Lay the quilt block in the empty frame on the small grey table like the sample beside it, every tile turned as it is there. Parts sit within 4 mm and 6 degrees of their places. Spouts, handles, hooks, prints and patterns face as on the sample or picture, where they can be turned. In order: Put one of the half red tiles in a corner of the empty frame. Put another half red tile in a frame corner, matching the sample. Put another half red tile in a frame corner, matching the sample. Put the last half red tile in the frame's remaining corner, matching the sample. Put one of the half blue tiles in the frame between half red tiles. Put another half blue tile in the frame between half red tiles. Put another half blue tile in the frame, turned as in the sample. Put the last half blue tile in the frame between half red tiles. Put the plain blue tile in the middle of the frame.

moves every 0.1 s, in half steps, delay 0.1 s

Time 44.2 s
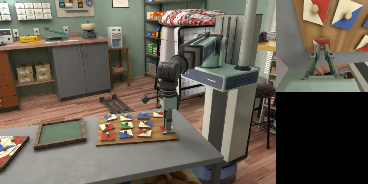C520 R529608450500600500486500599012e541550471

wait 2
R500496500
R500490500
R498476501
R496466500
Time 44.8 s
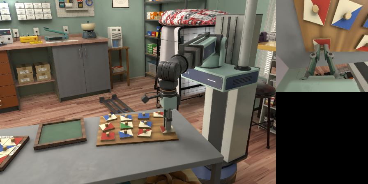C520 R528607450500600500486500599012e541550471

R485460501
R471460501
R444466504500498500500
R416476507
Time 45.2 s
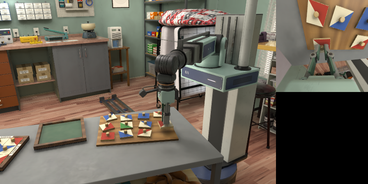C520 R524600450500600500485500599013e538543471

R383484509500496500500
R361490509500494500500
R345494510
R339498511501494502500
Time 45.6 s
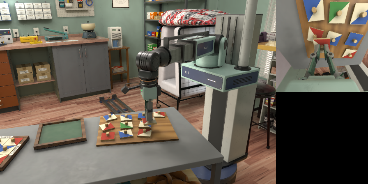C520 R506598451500600500483501599012e524542471

R337500512501494502500
R336500513501494502500
R336500513500494500500
R336500513500494500500
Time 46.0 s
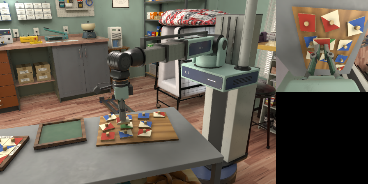C520 R479598453500600500480500598012e500541471

R336500513500494500500
R336500513501494502500
R336500513501494502500
R337500512501494502500
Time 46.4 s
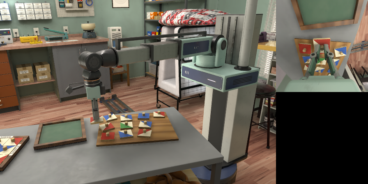C520 R451598455501600500476500597012e473541471

R336500513501494502500
R337500512498494501500
R342500512498494501500
R353502511498494501500
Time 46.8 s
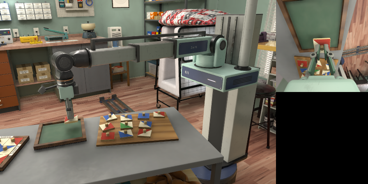C520 R420598458500600500472500596012e441541471

R377504510501494502500
R404508507
R439512504
R467514501
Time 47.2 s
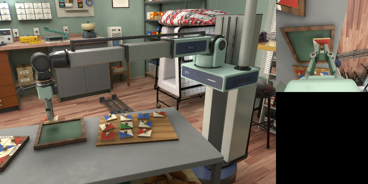C520 R402599459500600500470500595012e423542472

R487514500
hold
hold
R500502500
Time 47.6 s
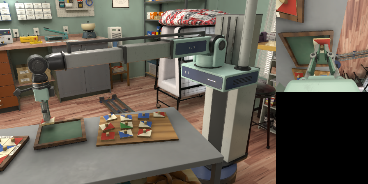C520 R400601459500600500470500595012e422544472

hold
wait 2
R502510499
R502520499
R502528499
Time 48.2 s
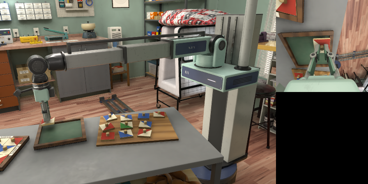C520 R400602459500600500470500595012e422545472

R500528500
R500524500
R498518501
R498512501
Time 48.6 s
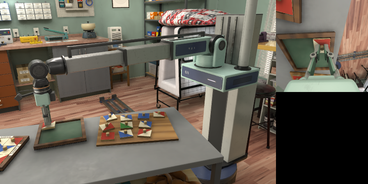C520 R400606459500600500470500595012e422548471

R496508502
hold
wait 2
R498500501500500500519
R498498501
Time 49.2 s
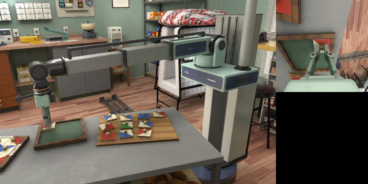C520 R400607459500600500470500595012e422550472

hold
R500494500
R502484499
R504474500
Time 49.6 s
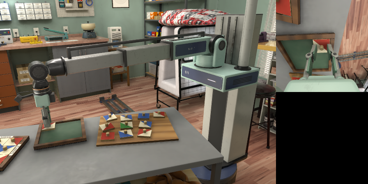C520 R400607459500600500470500595031e422549472

R515468503
R528468506500502500500
R556474512500504500500
R581482517500508500500
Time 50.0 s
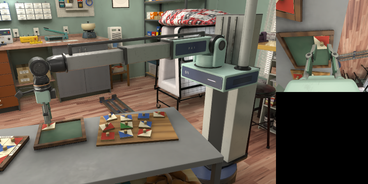C520 R403602460500600500470500595031e426544473

R611488524500510500500
R632492529500512500500
R647496532500512500500
R653498536500512500500
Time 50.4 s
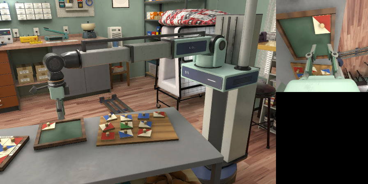C520 R421600464499600500476500597031e446543478

R657500534499514498500
R657500534499514498500
R657500534499514498500
R657500534502512499500
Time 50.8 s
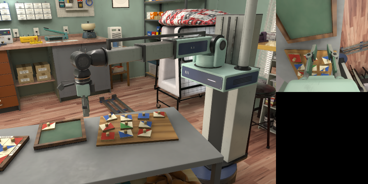C520 R447600470500600500483500599031e471543485

R657500534502514499500
R657500534502514499500
R657500534499514498500
R657500534499512498500
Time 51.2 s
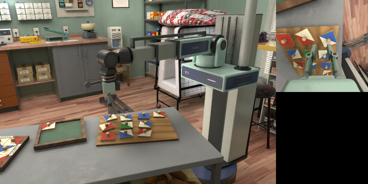C520 R471600475500600500490500600031e491543490

R657500534499512498500
R657500534500514500500
R651500535500514500500
R641500533500512500500
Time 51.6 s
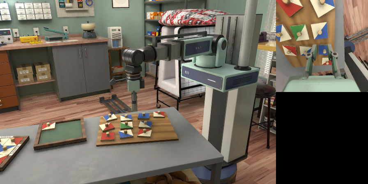C520 R497600480500600500498500600031e516543497

R618504527499510498500
R591506519501508497500
R557510511
R532512506
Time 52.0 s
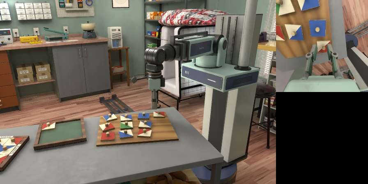C520 R520600485500600500505500600031e538544504

R513512504
R505510502
hold
hold
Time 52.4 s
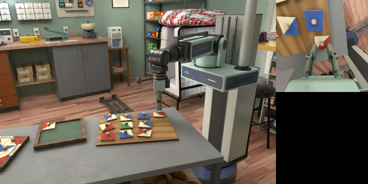C520 R523602486500600500505500600031e539545504

hold
R500512500
R498524501
R498532501
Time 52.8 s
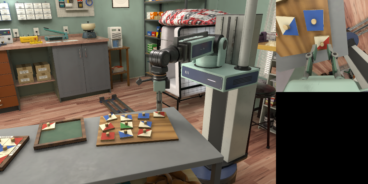C520 R523604486500600500505500600031e539546504

R500530500
R500522500
R500514500498500501469
hold
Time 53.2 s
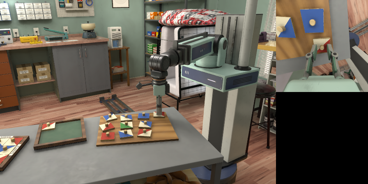C520 R523608486500600500505500600031e539550504

R500504500
hold
hold
hold
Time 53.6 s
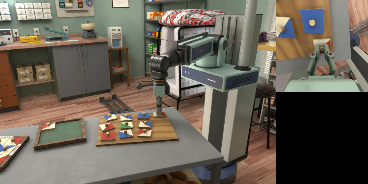C520 R523608486500600500505500600012e539550505

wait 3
R500496500
R500488500
R500476500
R496466500
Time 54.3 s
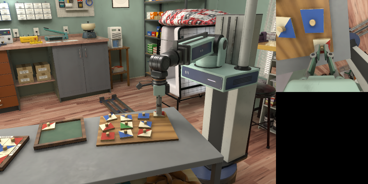C520 R523607486500600500505500600012e539550505

R486460498
R472460494502498499500
R444466488502494499500
R419474483500490500500
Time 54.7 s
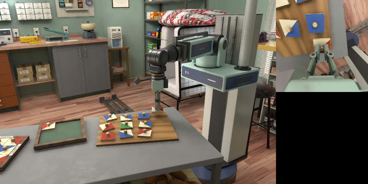C520 R520601485500600500505500600012e537545504

R388484479500488500500
R367490474500486500500
R352496470501484502500
R345500470501482502500
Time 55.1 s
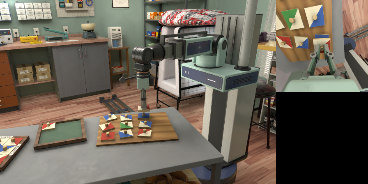C520 R498598481501600500496500600012e516542498

R343500471501482502500
R342500469500482500500
R342500469500484500500
R342500469498484501500
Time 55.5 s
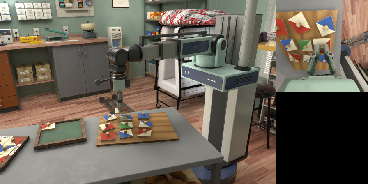C520 R471598476501600500486500599012e491542491

R342500469499484503500
R343500471499482503500
R348500471501482502500
R357500472500484500500
